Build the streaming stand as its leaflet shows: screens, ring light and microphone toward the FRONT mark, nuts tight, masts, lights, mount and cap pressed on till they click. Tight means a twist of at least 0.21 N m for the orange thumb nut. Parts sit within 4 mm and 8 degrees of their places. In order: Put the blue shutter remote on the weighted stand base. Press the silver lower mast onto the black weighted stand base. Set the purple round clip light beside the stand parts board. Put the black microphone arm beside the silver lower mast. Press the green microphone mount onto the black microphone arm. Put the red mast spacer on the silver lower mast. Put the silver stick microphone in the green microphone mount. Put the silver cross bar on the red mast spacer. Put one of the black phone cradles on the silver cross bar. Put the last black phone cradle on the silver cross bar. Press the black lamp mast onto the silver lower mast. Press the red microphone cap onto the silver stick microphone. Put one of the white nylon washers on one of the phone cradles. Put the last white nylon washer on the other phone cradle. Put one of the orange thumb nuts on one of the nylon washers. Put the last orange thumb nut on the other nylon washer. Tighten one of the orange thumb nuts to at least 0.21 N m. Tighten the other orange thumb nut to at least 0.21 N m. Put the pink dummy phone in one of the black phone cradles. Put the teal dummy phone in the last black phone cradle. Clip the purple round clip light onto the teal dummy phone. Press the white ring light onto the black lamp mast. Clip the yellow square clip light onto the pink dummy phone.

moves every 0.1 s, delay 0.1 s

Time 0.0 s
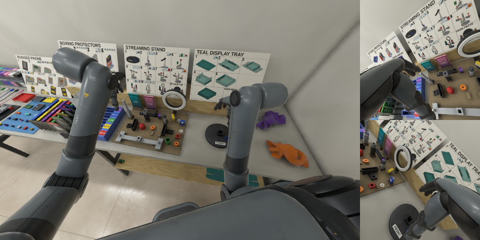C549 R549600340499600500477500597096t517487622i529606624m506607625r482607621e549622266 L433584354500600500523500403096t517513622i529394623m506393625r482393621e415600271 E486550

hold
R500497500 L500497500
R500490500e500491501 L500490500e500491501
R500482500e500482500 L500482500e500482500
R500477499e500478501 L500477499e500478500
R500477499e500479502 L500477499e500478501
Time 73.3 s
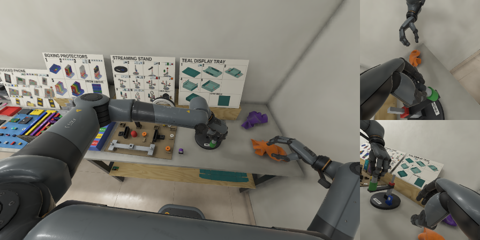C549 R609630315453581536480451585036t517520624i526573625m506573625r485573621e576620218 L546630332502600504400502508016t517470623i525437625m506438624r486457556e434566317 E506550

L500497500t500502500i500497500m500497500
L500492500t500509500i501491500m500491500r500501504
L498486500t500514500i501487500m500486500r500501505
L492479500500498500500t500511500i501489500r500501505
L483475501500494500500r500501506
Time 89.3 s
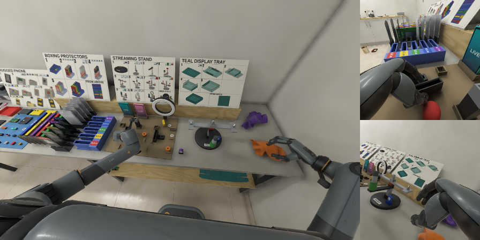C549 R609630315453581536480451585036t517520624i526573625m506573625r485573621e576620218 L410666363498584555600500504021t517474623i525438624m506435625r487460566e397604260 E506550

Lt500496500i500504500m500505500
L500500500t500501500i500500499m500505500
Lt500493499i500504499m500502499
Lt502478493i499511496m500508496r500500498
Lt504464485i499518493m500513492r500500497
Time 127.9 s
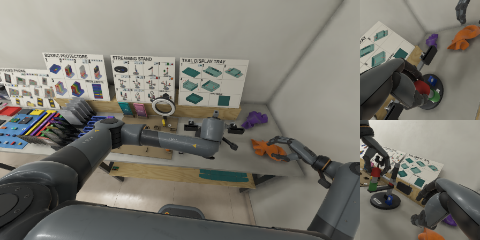C549 R609630315453581536480451585036t517520624i526573625m506573625r485573621e576620218 L547627332501600506443505418030t516478623i526431624m506430624r486457556e440586309 E506550

L500489500t500511500i501489500m500489500r500501505
L500483500t500509500i501491500m500492500r500501505
L500479500t500505500r500501505
L500478500m500499500r500501505
L500481500r500501504
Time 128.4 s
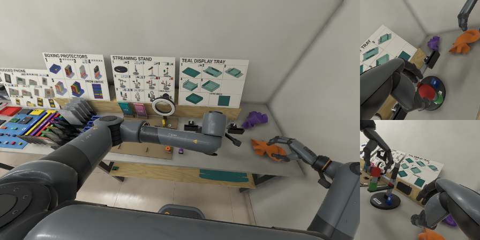C549 R609630315453581536480451585036t517520624i526573625m506573625r485573621e576620218 L547619332501600506443505418050t516487623i527421625m506420625r487458562e440584310 E506550

L500486500r500501503
L500490500r500501502
hold
hold
L500500500
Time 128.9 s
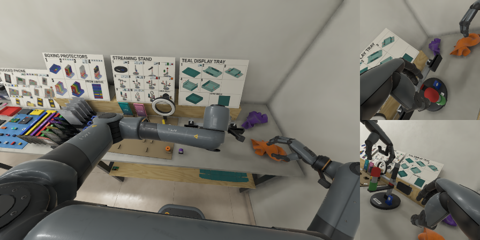C549 R609630315453581536480451585036t517520624i526573625m506573625r485573621e576620218 L547614332501600506443505418050t516487623i527420625m506420625r487460567e441582311 E506550

hold
Lt501499500i500499500
Lt516492501i501489500m500495501r500500501
Lt543471494i503468495m500480502r500501515
Lt553449478i505451483m500457497r499474547
Lt537434461i505456478m500441482r494424546
Lt503436456i503471480m500454480r492403517
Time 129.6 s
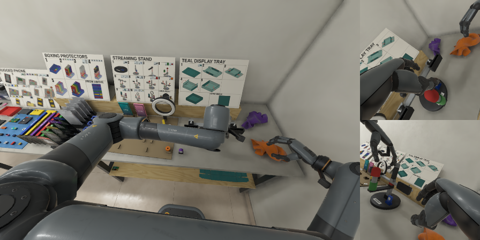C549 R609630315453581536480451585036t517520624i526573625m506573625r485573621e576620218 L547614332501600506443505418051t568452612i531380616m506388626r487452601e441582311 E506550

Lt485458471i502486487r492420483
Lt484480487i501494495m500490492r497470486
Lt491495500i500502502m500503502r499494495
Lt494506509i499509509m500549520r503527516
Lt490514515i498521516m500597500r507577509
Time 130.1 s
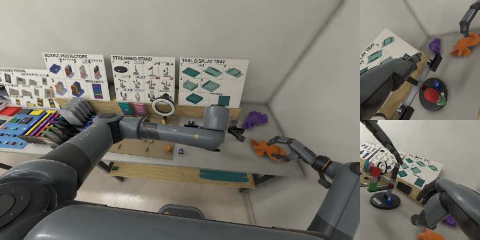C549 R609630315453581536480451585036t517520624i526573625m506573625r485573621e576620218 L547614332501600506443505418024t560399577i533362601m506355609r479363604e441582311 E506550

Lt481520516i497524516m500595459r508597470
Lt482517511i498519511m500557443r505570445
Lt485511505i499510506r501525449
Lt493506502i499505503
Lt497503500m500500493r500499492
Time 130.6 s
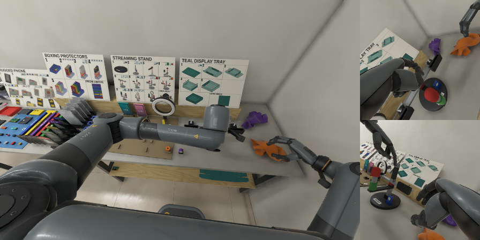C549 R609630315453581536480451585036t517520624i526573625m506573625r485573621e576620218 L547614332501600506443505418000t537421594i530388620m506460570r487463564e441582311 E506550

L500499500t499501499r500500497
L500493500t499500500r500500498
L498487501499499501500e501492504
L490484505499497501500e495490504
L479486511499494501500
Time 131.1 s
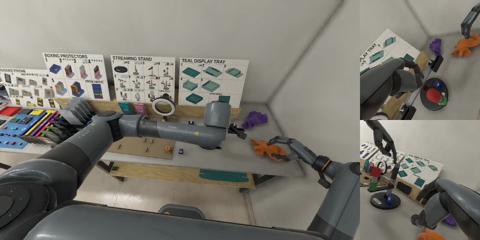C549 R609630315453581536480451585036t517520624i526573625m506573625r485573621e576620218 L546610332500600505444504417000t535422594i530390621m506460565r487462559e441581312 E506550

L466499518497491501500
L456514524496488502500
L451522526496486502500
L450525527496486501500e466504488
L450526526496486501500e467502487
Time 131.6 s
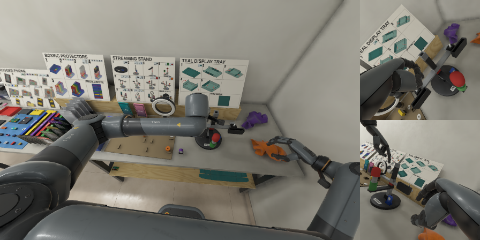C549 R609630315453581536480451585036t517520624i526573625m506573625r485573621e576620218 L524614344498600499462498407000t535422594i530390621m506460565r487462559e428581309 E506550

L450526526496486502500
L450526526496486501500
L450526526496486501500
L451527526496486501500
L453530525496487500500e483500488
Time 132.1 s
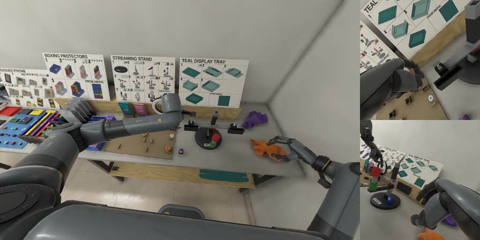C549 R609630315453581536480451585036t517520624i526573625m506573625r485573621e576620218 L496629359498599490488490401000t535422594i530390621m506460565r487462559e412583301 E506550

L460537521497489500500e488503490
L469543515498492500500e495509491
L481544509499495500500e501513492
L491540504500497500500e505513494
L497535501e506512495
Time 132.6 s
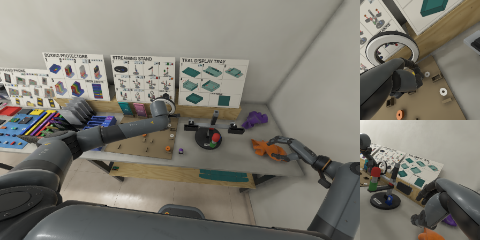C549 R609630315453581536480451585036t517520624i526573625m506573625r485573621e577620218 L479650368500599484504484401000t535422594i530390621m506460565r487462559e407586296 E506550

L500528500
L500520499
L500512499
L500506499
L500502500
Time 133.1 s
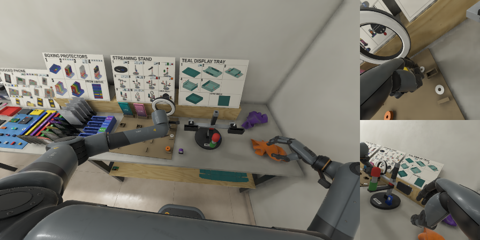C549 R609630315453581536480451585036t517520624i526573625m506573625r485573621e576620218 L479662368500599485505485401000t535422594i530390621m506460565r487462559e410591294 E506550

hold
hold
L500506501501500500500
L501511502
L501512501
L500509501
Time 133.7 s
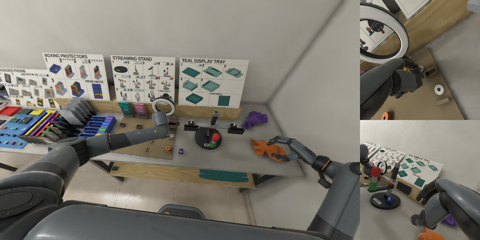C549 R609630315453581536480451585036t517520624i526573625m506573625r485573621e576620218 L479665368500599486505486401000t535422594i530390621m506460565r487462559e411593294 E506550

L500507500
L500505499i500499499
L498504497
L497504495
L496503491i500503501
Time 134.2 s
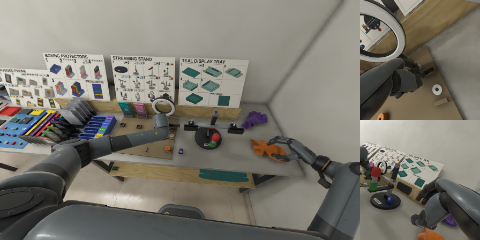C549 R609630315453581536480451585036t517520624i526573625m506573625r485573621e576620219 L479668369500599487505487401000t535422594i530387620m506460565r487462559e412594293 E506550

L494502486
L492502483
L492502482e488497492
L492502481i500505502e487496492
L493502481
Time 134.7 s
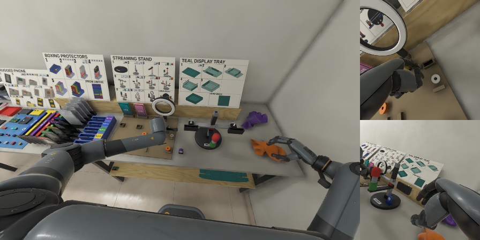C549 R609630315453581536480451585036t517520624i526573625m506573625r485573621e576620219 L476668362500599487505487401000t535422594i530387619m506460565r487462559e406594289 E506550

L493502481i499505502
L492502481i499506502
L492502481
L492502482
L492502482i500504502
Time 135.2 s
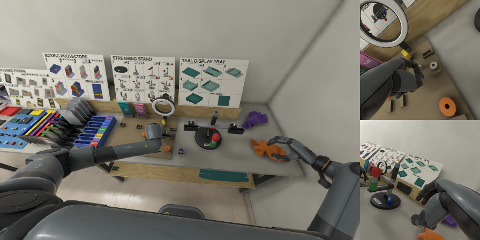C549 R609630315453581536480451585036t517520624i526573625m506573625r485573621e576620218 L472668352500599487505487401000t535422594i529390620m506460565r487462559e400593284 E506550

L493502484
L496500490
L498497496i500503501
L500490499
L500483500i500499500e495490504
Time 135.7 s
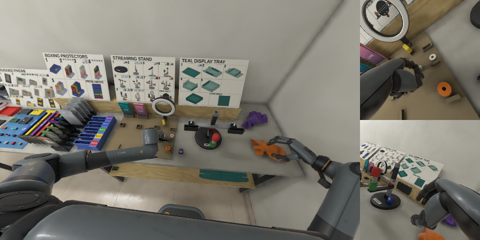C549 R609630315453581536480451585036t517520624i526573625m506573625r485573621e576620218 L470667346500599486505486401000t535422594i529393622m506460565r487462559e396592280 E506550

L500483500i500497499
L500486500i500497499
L500492500
hold
L500500500
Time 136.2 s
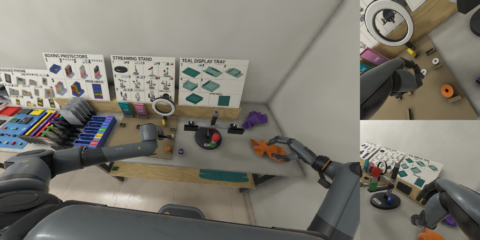C549 R609630315453581536480451585036t517520624i526573625m506573625r485573621e576620218 L470660345500599486505486401000t535422594i529391621m506460565r487462559e394588281 E506550

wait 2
Lt500507508
Lt497528523i500501501m500499503r500500501
Lt490562531i500503502m500499505r500499504
Lt485572521i499504502m500497508r500499505
Lt485561506m500498506r500499504
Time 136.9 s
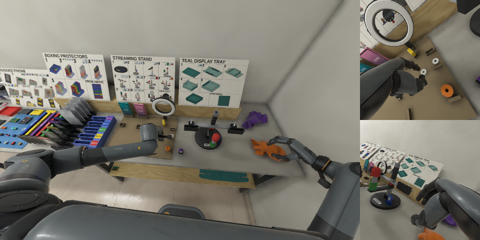C549 R609630315453581536480451585036t517520624i526573625m506573625r485573621e576620218 L470660345500599486505486401006t533448617i529391622m506459567r487462561e394588281 E506550

Lt490538496i500502501m500498505r500498504
hold
hold
hold
L500499503501504500500t500499500i500505501
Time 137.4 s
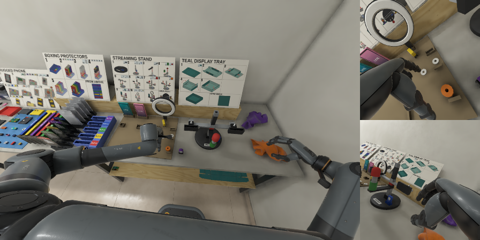C549 R609630315453581536480451585036t517520624i526573625m506573625r485573621e576620218 L470660345500599486505486401070t517512622i529395624m506457575r487460566e394588281 E506550

L501499507502509500500t500493501i499512501
L501499511503514500500t500489501i499515499
L502499515504519499500t499486500i499513496
L502499520505525498500t499486494i499512488
L502501522506528498500t500486487i499512486
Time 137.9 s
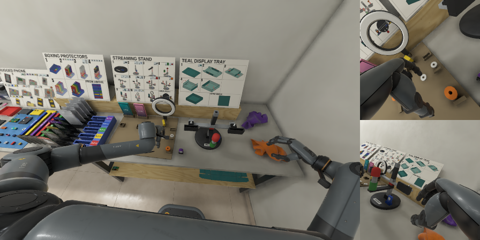C549 R609630315453581536480451585036t517520624i526573625m506573625r485573621e576620218 L470660350497599490484490402051t517502623i527411623m506457575r487460567e393585282 E506550

L502505521506527498500t500488486i499510489
L501510518505524497500t500490490i499509495e502489512
L500515514503517498500t500491496i500503499
L500519508502509499500t500497499i499503500
L500517503501504499500t500497499i500501500
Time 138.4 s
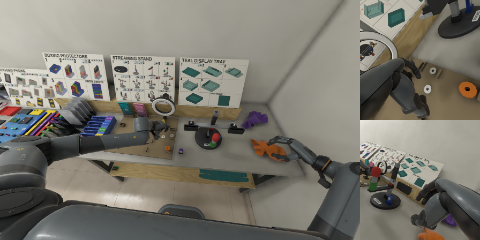C549 R609630315453581536480451585036t517520624i526573625m506573625r485573621e576620218 L471664361498600500442499419024t517482608i526427609m506457575r487460567e394580288 E506550

L500512501t501497499i500504499m500500499r500500499
L500506499t500500499i500501500m500499500r500500501
L500502499t500498499i500503499r500499500
Lt500499500i500499500m500500501r500500501
Lt500499500
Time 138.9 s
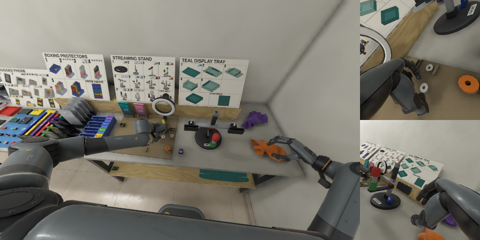C549 R609630315453581536480451585036t517520624i526573625m506573625r485573621e576620218 L471669362499600501439500421020t517479607i526430609m506456574r487460567e396583288 E506550

L500501500
L500505500
L500508500500500499500
L500508500
L500506500
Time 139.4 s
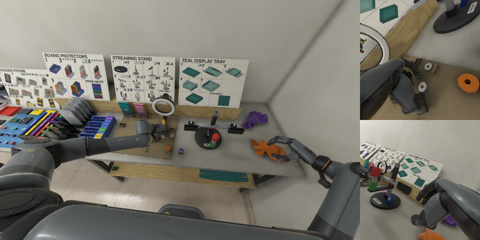C549 R609630315453581536480451585036t517520624i526573625m506573625r485573621e576620218 L471672362500600501439500421019t517478607i526429608m506456575r487460567e397584288 E506550

L500503500
L500501500
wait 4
L500501500
hold
hold
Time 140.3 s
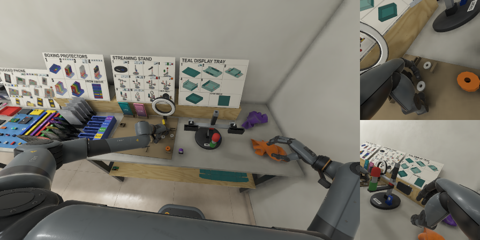C549 R609630315453581536480451585036t517520624i526573625m506573625r485573621e576620218 L471673362500600501439501421019t517478607i526429608m506456575r487460567e397585287 E506550

hold
Lt500496500i500504500
hold
Li500504500
Lt500498500i500504500
Lt500498500i500504500
Li500504500
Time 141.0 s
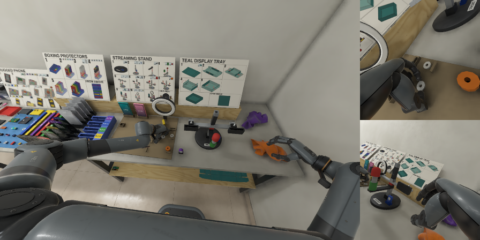C549 R609630315453581536480451585036t517520624i526573625m506573625r485573621e576620218 L471673362500600501439501421013t517474607i526434609m506456575r487460567e397585287 E506550

Lt500497500i500504500
Lt500497500i500504500
Lt500497500i500504500
Lt500501500i500501500
L500501500t500498499i500503498m500500498r500500498
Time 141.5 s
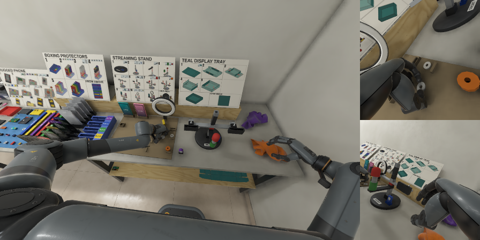C549 R609630315453581536480451585036t517520624i526573625m506573625r485573621e576620218 L471673362500600501439501421007t517471608i525439609m506456575r487460567e397585287 E506550

Lm500500497r500500497
L500501500t501496499i500504499m500500497
Lm500500497r500500497
Lm500500497r500500497
L500502500i500504498m500500497r500500497
Lm500500497r500500497
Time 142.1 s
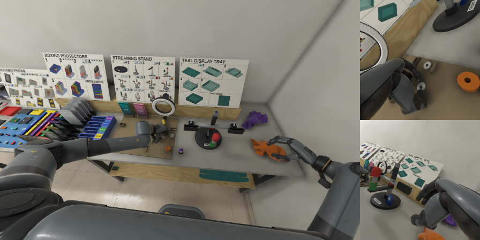C549 R609630315453581536480451585036t517520624i526573625m506573625r485573621e576620218 L471673362500600501439501421007t517472608i525439609m506456571r487460563e397585288 E506550

hold
Lm500500497r500499498
hold
hold
L500497500m500499499r500499499
L500494500
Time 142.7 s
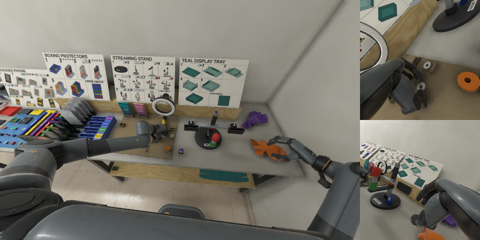C549 R609630315453581536480451585036t517520624i526573625m506573625r485573621e576620218 L471673362500600501439501421007t517471608i525439609m506456566r487459559e397585288 E506550

L500491500
L500490500
L500486500
L500480500
L500470501
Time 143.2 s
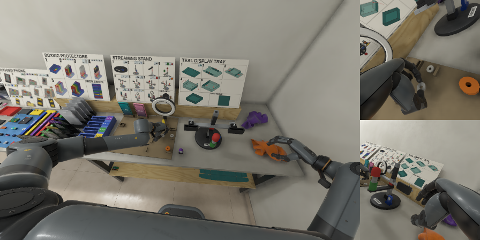C549 R609630315453581536480451585036t517520624i526573625m506573625r485573621e576620218 L472667362500600501439501421008t517472608i525439609m506455565r487458558e395582288 E506550

L500460501
L500450500
L502443499500501500500
L511441496500502500500e493466505
L522446492499503501500e499472509
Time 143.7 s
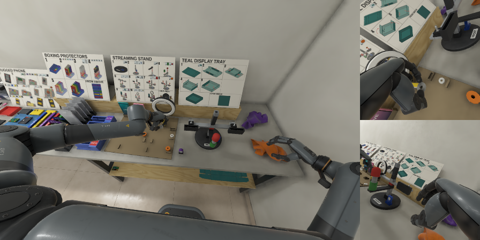C549 R609630315453581536480451585036t517520624i526573625m506573625r485573621e577620218 L472641362500600502438502421008t517472608i525439609m506455565r487458558e389569288 E506550

L536457487499505501500e507485514
L547469483500507500500
L554479480500508500500
L556485479500509500500
L557487480500509500500
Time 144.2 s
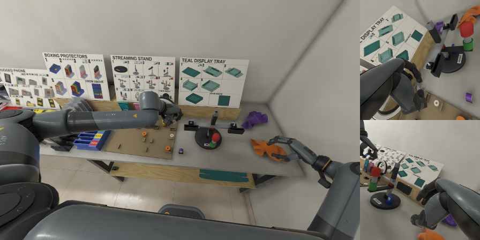C549 R609630315453581536480451585036t517520624i526573625m506573625r485573621e576620218 L496622353499600502429501429008t517472608i525439609m506455565r487458558e394563296 E506550

L558487482500508500500e536507527
L559487487500508500500e542503528
L559487494501509500500e546502526
L559488502501509500500e550500523
L559488509500508499500e554496520
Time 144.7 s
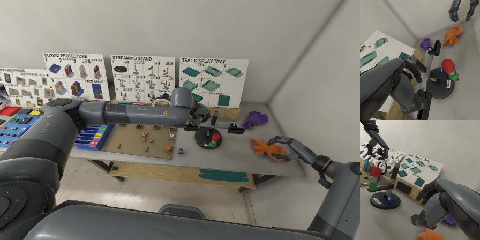C549 R609630315453581536480451585036t517520624i526573625m506573625r485573621e576620218 L528615346499600503419501442008t518472608i525439609m506455565r487458558e416566311 E506550

L559488513500508499500e555493516
L559488516501508499500e556492511
L559488517501507499500e559490506
L558491517501507499500
L553503516501507499500
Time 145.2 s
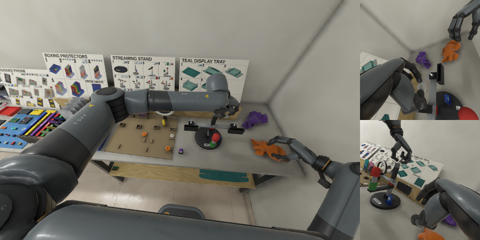C549 R609630315453581536480451585036t517520624i526573625m506573625r485573621e576620218 L561609353499600502411500455008t518472608i525439609m506455565r487458558e448562318 E506550

L546517514501506499500
L531529510501504499500
L515535506
L504534504
L499529502
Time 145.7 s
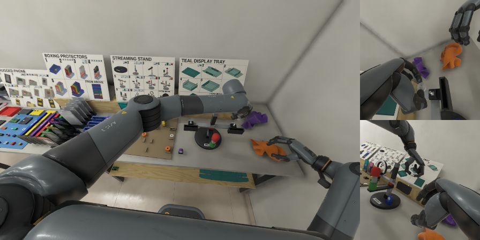C549 R609630315453581536480451585036t517520624i526573625m506573625r485573621e576620218 L579622357499600502407500462008t518472608i525439609m506455565r487458558e474565312 E506550

L498521501501500499500
L499514501
L500507501
hold
hold
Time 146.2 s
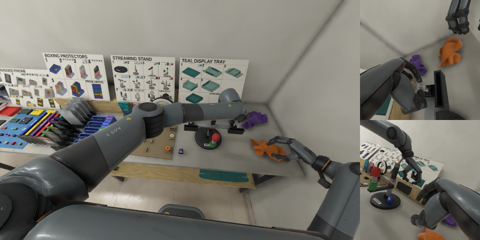C549 R609630315453581536480451585036t517520624i526573625m506573625r485573621e576620218 L579630358500600503407501462008t518472608i525439609m506455565r487458558e476570310 E506550

hold
hold
L501502501498500502500e507494498
L502504501497500503500e514490497
L502503501498500502500e510493497
